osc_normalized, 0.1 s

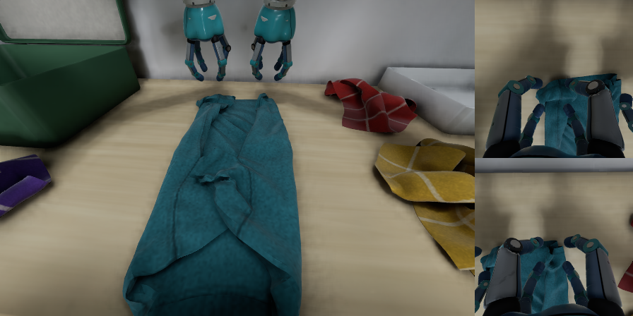R 625 -29 881, 27 1 -96, -69 -70 -21, 46, tips 0 -30 123, 30 0 123, 0 29 123, -30 0 123. L 610 112 880, 20 -3 -98, 69 -70 16, 50, tips 0 32 123, 32 0 123, 0 -31 123, -31 0 123. Base. Head 5 42. Camera 160 7 1000, 74 7 -67, 9 -100 0

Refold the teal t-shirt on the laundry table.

[-0.010, 0.003, -0.023, 0.015, 0.033, 0.007, 0.51, 0.000, 0.000, 0.000, -0.007, 0.000, -0.003, 0.000, -0.007, -0.003, 0.000, 0.000, 0.000, -0.007, 0.002, -0.022, -0.017, 0.030, 0.000, 0.45, 0.000, 0.000, 0.000, 0.000, 0.000, 0.000, 0.000, 0.000, 0.000, 0.000, 0.000, 0.000, 0.000, 0.000, 0.000, 0.000, 0.000]
